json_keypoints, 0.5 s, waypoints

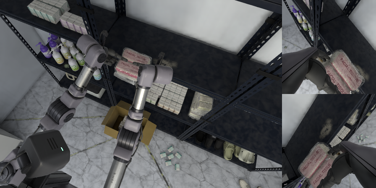R 718 -108 1422, 21 89 -40, 40 -45 -80, 96, tips 15 -12 123, 25 100 126, 5 107 125, -11 40 66, -27 37 59. L 720 11 1417, 29 -78 -55, -35 -62 70, 96, tips 15 12 123, 25 -101 126, 5 -106 125, -11 -40 66, -27 -38 59. Base. Camera 254 -283 2152, 40 14 -91, 41 -91 3
{"right": {"points": [692.9, -215.5, 1469.6, 694.9, -82.2, 1467.9, 741.3, -134.6, 1375.4], "thumb": [15.0, -12.3, 123.0], "index": [25.4, 100.0, 126.0], "middle": [5.0, 106.7, 125.3], "ring": [-11.3, 40.4, 66.2], "little": [-27.0, 37.5, 59.3]}, "left": {"points": [685.6, 104.5, 1483.6, 699.6, -25.4, 1457.5, 740.5, 47.0, 1376.6], "thumb": [15.0, 12.3, 123.0], "index": [25.5, -100.9, 125.6], "middle": [5.0, -106.2, 125.5], "ring": [-11.3, -39.9, 65.6], "little": [-27.0, -37.5, 59.3]}, "base": [0.0, 0.0, 0.000]}

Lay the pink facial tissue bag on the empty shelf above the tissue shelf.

{"right": {"points": [695.8, -212.1, 1471.1, 698.4, -81.3, 1466.0, 740.6, -127.4, 1381.9], "thumb": [15.0, -12.0, 123.1], "index": [25.4, 96.2, 127.0], "middle": [5.0, 99.7, 126.5], "ring": [-11.1, 40.0, 66.9], "little": [-26.9, 37.5, 59.2]}, "left": {"points": [687.7, 101.6, 1484.6, 702.5, -25.5, 1456.2, 740.5, 39.5, 1381.9], "thumb": [15.0, 12.0, 123.1], "index": [24.5, -92.1, 127.5], "middle": [5.0, -103.7, 126.2], "little": [-26.9, -37.5, 59.2]}, "base": [128.9, 0.0, 0.000]}
